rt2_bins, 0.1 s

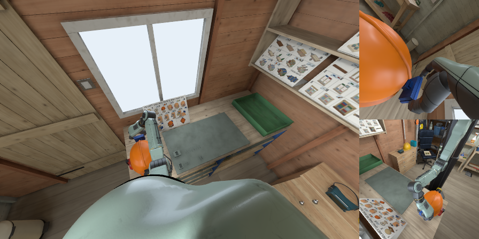R 671 -65 208, 24 -6 -97, 23 97 0, 50, tips 19 9 149, 20 104 150, 8 54 76, -14 52 68. Base. Head -36 52. Camera 92 -44 1027, 50 -36 -78, -59 -81 0

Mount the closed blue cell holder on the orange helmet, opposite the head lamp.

0 128 128 128 128 128 128 143 128 126 128 128 130 128 128 128 128 128 128 128 128 128 128 128 128
